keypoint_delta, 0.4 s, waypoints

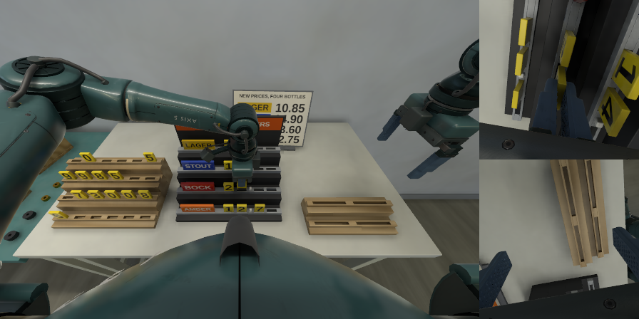R 372 286 278, 1 100 1, 0 1 -100, 110. L 6 417 291, 0 100 1, 0 -1 100, 7. Base. Head 0 48. Camera 531, 0 74 67, 100 0 0

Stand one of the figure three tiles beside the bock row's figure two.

L500514500500501493500501507
